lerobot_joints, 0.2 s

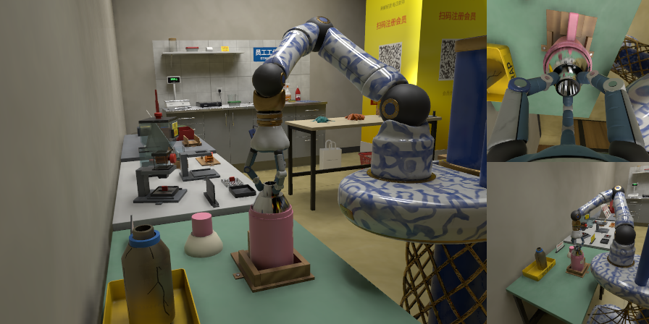R joints 73 53 87 131 -62 65 -110, 390 -37 228, 0 -1 -100, -95 32 0, 33, tips 0 -24 146, 21 12 146, -21 12 146. Torso joints 582. Base. Camera 630 756 475, -21 -95 -22, -97 22 -4
{"j1.pos": 72.6, "j2.pos": 53.0, "j3.pos": 86.6, "j4.pos": 131.1, "j5.pos": -62.4, "j6.pos": 64.8, "j7.pos": -110.4, "grip.pos": 23, "thumb_x.pos": 0.0, "thumb_y.pos": -24.4, "thumb_z.pos": 145.8, "index_x.pos": 21.2, "index_y.pos": 12.3, "index_z.pos": 145.9, "middle_x.pos": -21.3, "middle_y.pos": 12.4, "middle_z.pos": 145.6, "t1.pos": 581.9, "forward.pos": 0.0, "left.pos": 0.0, "turn_left.pos": 0.0}

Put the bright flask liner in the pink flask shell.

{"j1.pos": 71.9, "j2.pos": 53.3, "j3.pos": 85.2, "j4.pos": 131.6, "j5.pos": -63.9, "j6.pos": 63.7, "j7.pos": -109.4, "grip.pos": 13, "thumb_x.pos": 0.0, "thumb_y.pos": -18.0, "thumb_z.pos": 143.3, "index_x.pos": 12.7, "index_y.pos": 6.8, "index_z.pos": 142.4, "middle_x.pos": -12.8, "middle_y.pos": 6.9, "middle_z.pos": 142.1, "t1.pos": 582.1, "forward.pos": -0.1, "left.pos": 0.0, "turn_left.pos": 0.0}
